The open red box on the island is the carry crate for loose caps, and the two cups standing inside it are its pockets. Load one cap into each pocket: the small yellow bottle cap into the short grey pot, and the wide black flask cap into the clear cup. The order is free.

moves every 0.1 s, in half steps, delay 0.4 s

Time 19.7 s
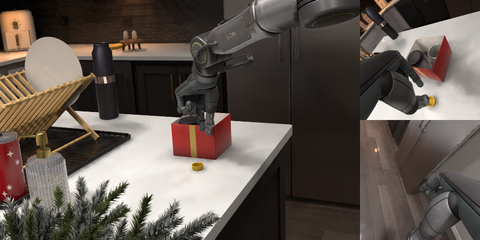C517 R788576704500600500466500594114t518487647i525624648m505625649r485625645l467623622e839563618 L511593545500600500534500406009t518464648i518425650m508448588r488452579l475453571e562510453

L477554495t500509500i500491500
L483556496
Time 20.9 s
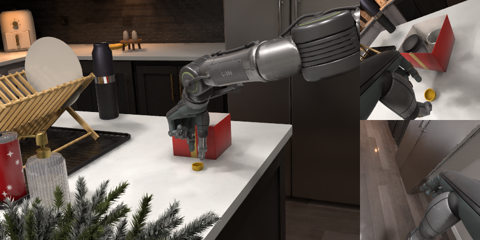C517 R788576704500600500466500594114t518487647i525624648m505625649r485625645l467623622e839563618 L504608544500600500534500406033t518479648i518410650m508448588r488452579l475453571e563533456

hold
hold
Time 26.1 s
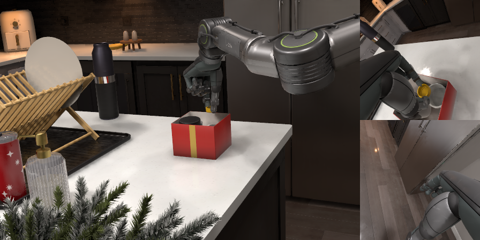C517 R788576704500600500466500594114t518487647i525624648m505625649r485625645l467623622e840563618 L517589582500600500534500406014t518467648i518423649m508447575r488449566l474450560e559543480

hold
hold
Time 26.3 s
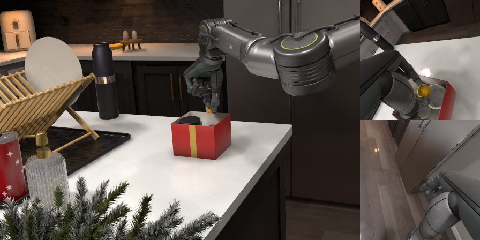C517 R788576704500600500466500594114t518487647i525624648m505625649r485625645l467623622e840563618 L517589582500600500534500406014t518467648i518423649m508447575r488449566l474450560e560544481

L501498496
hold
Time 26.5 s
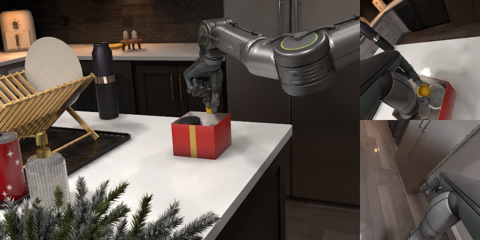C517 R788576704500600500466500594114t518487647i525624648m505625649r485625645l467623622e840563618 L517590582500600500534500406014t519467648i518423649m508447575r488449566l474450560e560544481

hold
L502498498
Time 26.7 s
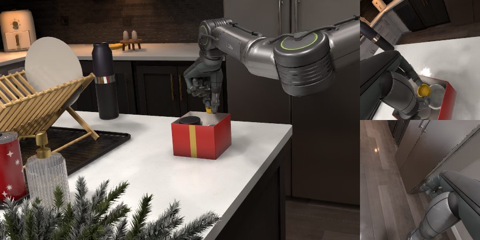C517 R788576704500600500466500594114t518487647i525624648m505625649r485625645l467623622e840563618 L517590582500600500534500406014t519467648i518423649m508447575r488449566l474450560e560544481

hold
hold
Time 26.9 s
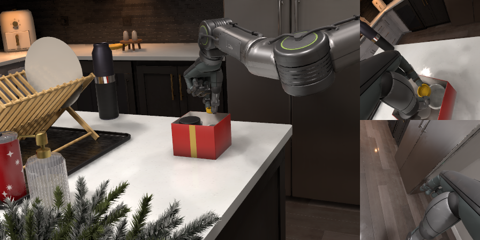C517 R788576704500600500466500594114t518487647i525624648m505625649r485625645l467623622e840563618 L517590582500600500534500406014t519467648i518423649m508447575r488449566l474450560e560544481

L504508497
L506520499
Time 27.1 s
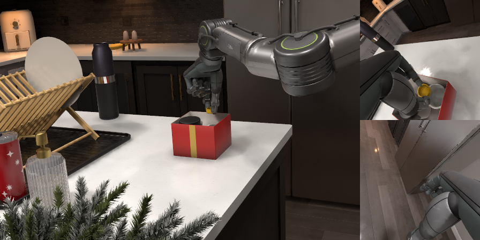C517 R788576704500600500466500594114t518487647i525624648m505625649r485625645l467623622e839563618 L517590582500600500534500406014t519467648i518423649m508447575r488449566l474450560e560544481

L506536499
L504544499
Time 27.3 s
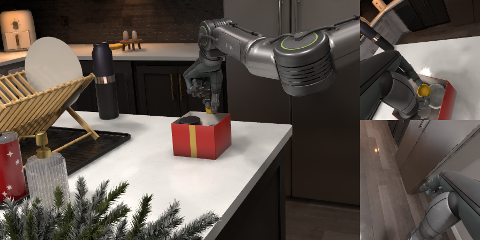C517 R788576704500600500466500594114t518487647i525624648m505625649r485625645l467623622e839563618 L517590582500600500534500406014t519467648i518423649m508447575r488449566l474450560e560544481

L502544498
L502538498
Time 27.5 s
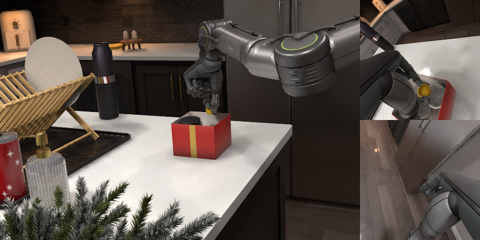C517 R788576704500600500466500594114t518487647i525624648m505625649r485625645l467623622e839563618 L517591582500600500534500406014t519467648i518423649m508447575r488449566l474450560e560544481

L504528497
L504516497t500491498i501508498
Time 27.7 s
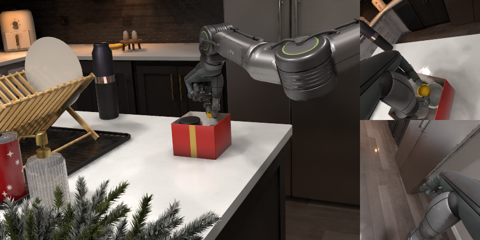C517 R788576704500600500466500594114t518487647i525624648m505625649r485625645l467623622e839563618 L517594582500600500534500406014t519467648i518423649m508447575r488449566l474450560e560546481

L504508497t500497499i500503499
L502502498t500501500i500499500
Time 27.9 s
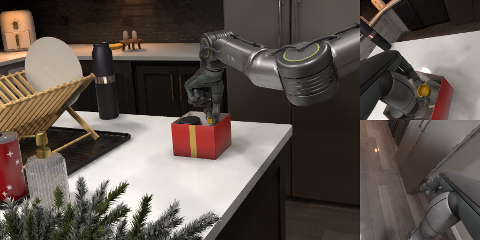C517 R788576704500600500466500594114t518487647i525624648m505625649r485625645l467623622e839563618 L517598582501600500534500406014t519467648i518423649m508447575r488449566l474450560e561549481

hold
Lt500501500
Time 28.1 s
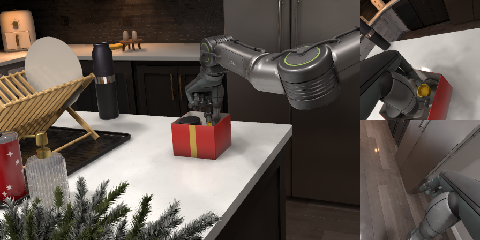C517 R788576704500600500466500594114t518487647i525624648m505625649r485625645l467623622e839563618 L517601582500600500534500406014t519467648i518423649m508447575r488449566l474450560e562551481

Lt500501500i500499500
Lt500503500i500497500
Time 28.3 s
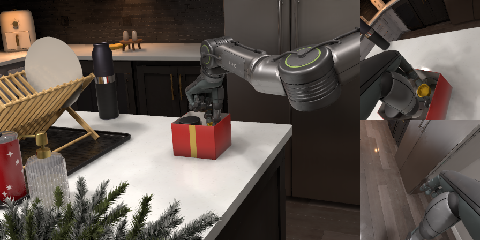C517 R788576704500600500466500594114t518487647i525624648m505625649r485625645l467623622e839563618 L517601582500600500534500406015t519468648i518423649m508447575r488449566l474450560e562552481

Lt500504500i500496500
Lt500502500m500501503r500501502l500501502
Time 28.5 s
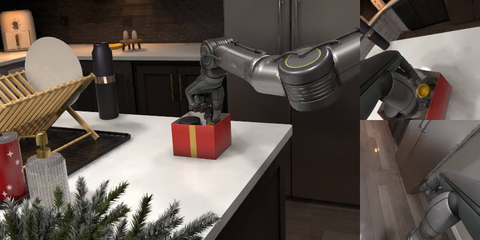C517 R788576704500600500466500594114t518487647i525624648m505625649r485625645l467623622e839563618 L517602582500600500534500406017t519469648i518422649m508447575r488449566l474450560e563552481

Li500499500m500501507r500502505l500501504
Lt500499500m500502509r500504506l501503507
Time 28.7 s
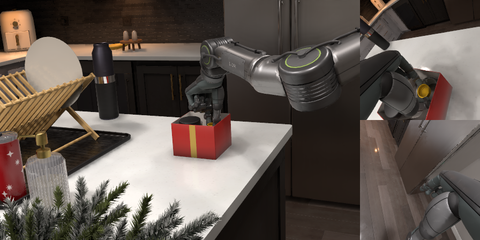C517 R788576704500600500466500594114t518487647i525624648m505625649r485625645l467623622e839563618 L517602582500600500534500406018t518469648i518421649m508447575r488449566l474450560e563552481

Lm500501508r500502507l501501504
Lm500500506r500500505l502503504
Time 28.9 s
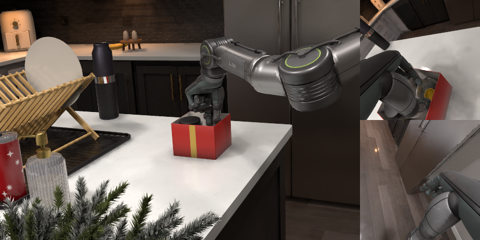C517 R788576704500600500466500594114t518487647i525624648m505625649r485625645l467623622e839563618 L517602582500600500534500406022t518472648i518418649m508447575r488449566l474450560e563552481

Lr500499504l501501503
Lm500500503r500500503l501501503
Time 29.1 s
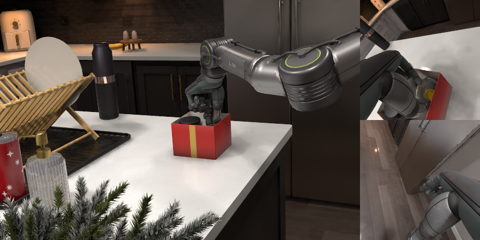C517 R788576704500600500466500594114t518487647i525624648m505625649r485625645l467623622e839563618 L517602582500600500534500406021t518472648i518418649m508448579r488450570l473451563e563552481

Lm499499502l500500502
Lr500500502l500500502
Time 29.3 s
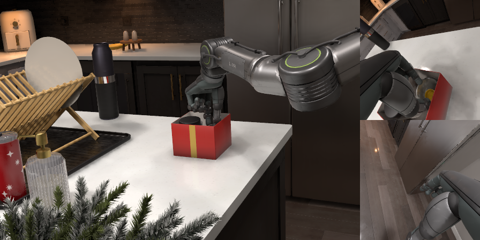C517 R788576704500600500466500594114t518487647i525624648m505625649r485625645l467623622e839563618 L517602582500600500534500406020t518472648i518418649m508449584r488452574l474452566e563552481

Lr500500501
hold
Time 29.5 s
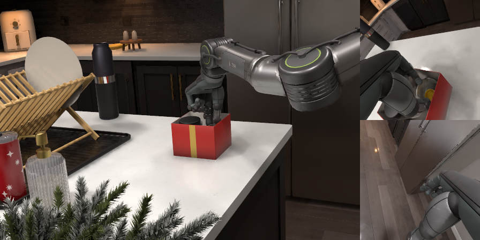C517 R788576704500600500466500594114t518487647i525624648m505625649r485625645l467623622e839563618 L517602582500600500534500406020t518471648i518418649m508449587r488452576l475454569e563552481

L502496500
hold
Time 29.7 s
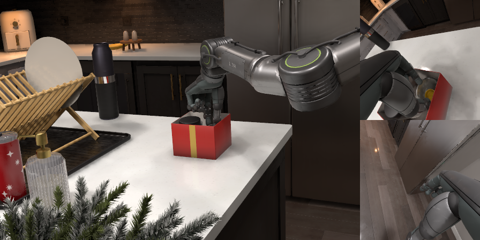C517 R788576704500600500466500594114t518487647i525624648m505625649r485625645l467623622e839563618 L517602582500600500534500406021t518471648i518418649m507449588r488452577l475454570e563552481

hold
L504498499
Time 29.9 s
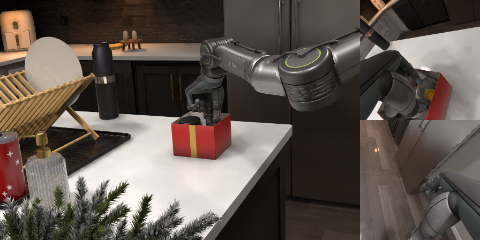C517 R788576704500600500466500594114t518487647i525624648m505625649r485625645l467623622e839563618 L517602582500600500534500406021t518471648i518418649m507448588r488452578l475454571e563552481

hold
hold
